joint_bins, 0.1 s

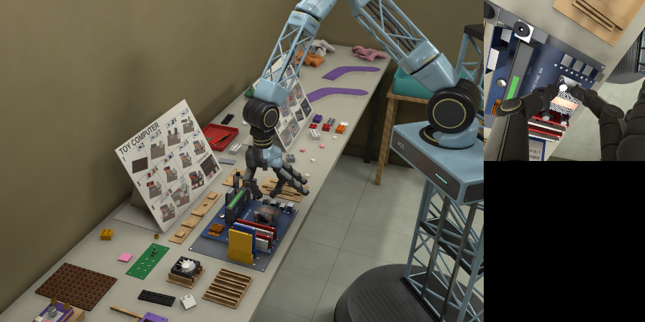R joints 48 45 40 118 -45 40 -141, 584 -148 81, -9 2 -100, -96 28 9, 21, tips 0 -23 175, 30 125 157, 0 21 178, -30 122 159. Torso joints 516. Camera 1098 1171 1015, -27 -82 -50, -95 30 1

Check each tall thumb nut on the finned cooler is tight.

127 129 127 128 127 127 129 35 128 128 128 128 128 128 128 128 128 128 128 128 128
